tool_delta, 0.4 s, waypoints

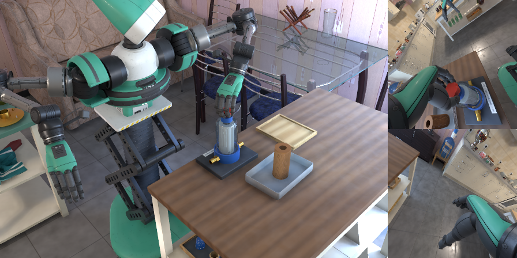R -391 757 838, 1 100 0, 45 0 -89, 96, tips 15 -12 123, 21 106 124, 4 106 125, -13 107 122, -28 104 102. L 75 740 1182, 0 100 0, 56 0 83, 35, tips 15 -23 124, 22 -72 125, 4 -75 126, -13 -68 122, -28 -70 109. Base. Camera 968, -3 57 82, 100 5 0

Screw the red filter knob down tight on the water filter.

R500500500t500500500 L497503500501501600485t501471490i498515496m501513496r500500500l500499500 B500500500
